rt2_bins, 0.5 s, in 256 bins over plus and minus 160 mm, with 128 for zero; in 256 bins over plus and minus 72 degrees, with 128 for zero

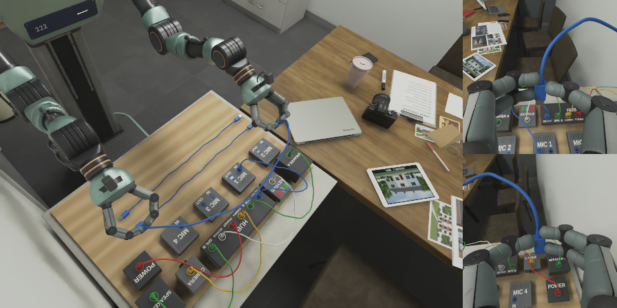R 864 -212 381, 90 0 -43, 0 -100 0, 7, tips 0 -14 130, 12 8 131, -12 12 131. L 867 218 380, 90 0 -44, 0 -100 0, 7, tips 0 15 129, 12 -7 130, -12 -12 130. Base. Camera 1096 -254 1006, -34 42 -84, 69 72 8

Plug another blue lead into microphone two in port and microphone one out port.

0 129 128 127 128 128 128 255 128 128 128 128 128 128 128 128 128 129 128 128 128 128 128 255 128 128 128 128 128 128 128 128 128 149 126 143
